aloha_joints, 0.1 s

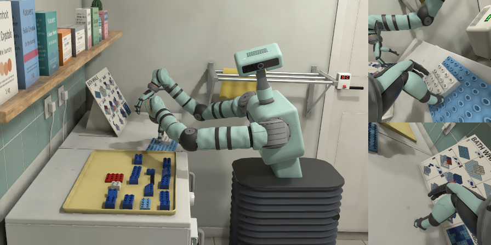R joints 65 48 17 72 99 -129 16, 639 -414 926, -1 0 -100, 86 51 -1, 64, tips 13 1 104, 18 78 105, 3 78 105. L joints 97 17 -51 65 117 -88 -9, 546 -138 880, 0 0 -100, 14 99 0, 40, tips 13 -4 105, 12 -74 106, 5 -38 53. Torso joints 126. Base. Camera 497 1695 1527, -3 -95 -30, -100 2 4
[1.688, 0.290, -0.894, 1.136, 2.046, -1.537, -0.162, 0.49, 0.013, -0.004, 0.105, 0.012, -0.074, 0.106, 0.005, -0.038, 0.053, 1.138, 0.837, 0.294, 1.263, 1.720, -2.249, 0.281, 0.80, 0.013, 0.001, 0.104, 0.018, 0.078, 0.105, 0.003, 0.078, 0.105, 0.126, 0.000, 0.000, 0.000]

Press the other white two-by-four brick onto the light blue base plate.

[1.687, 0.285, -0.895, 1.133, 2.043, -1.533, -0.164, 0.30, 0.013, -0.024, 0.104, 0.014, -0.055, 0.104, 0.005, -0.038, 0.052, 1.139, 0.837, 0.295, 1.261, 1.720, -2.248, 0.279, 0.80, 0.012, 0.000, 0.104, 0.018, 0.077, 0.106, 0.003, 0.077, 0.105, 0.126, 0.000, 0.000, 0.000]
